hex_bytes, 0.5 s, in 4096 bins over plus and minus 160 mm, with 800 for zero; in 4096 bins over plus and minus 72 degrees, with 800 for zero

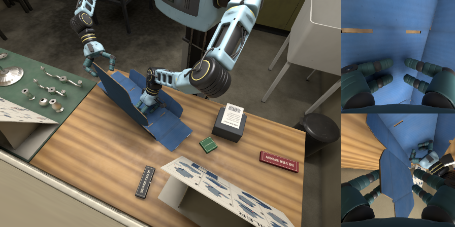R -287 598 594, 36 66 -66, 93 -16 34, 57, tips 18 -36 119, 19 37 119, -19 37 119, -19 -37 119. L -122 774 501, -30 92 -26, -61 -40 -69, 18, tips 19 18 109, 19 -16 108, -19 -18 109, -19 18 109. Base. Camera 776, 0 84 54, 100 0 0

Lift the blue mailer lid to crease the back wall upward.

7EC7EF80980C80281881480F80280A800800800800800800800800800800800800800800800AD48008008008007D3814800800800800800800800800800
